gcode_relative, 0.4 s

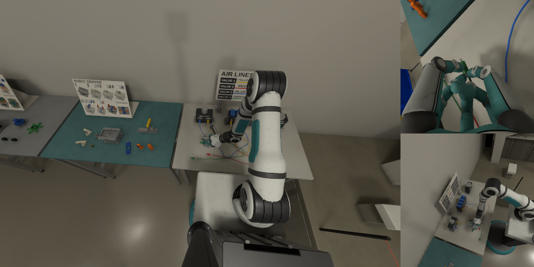R 450 196 69, 8 71 -69, -8 -69 -72, 27, tips 0 -23 144, 10 -1 145, -10 -14 110, 13 -19 86, -10 -1 144. Base. Camera 10 193 940, 51 4 -86, 9 -100 0

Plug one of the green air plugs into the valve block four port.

G91 G1 X45.1 Y-71.5 Z8.7 A-0.7 B2.1 C-22.1 S28.8
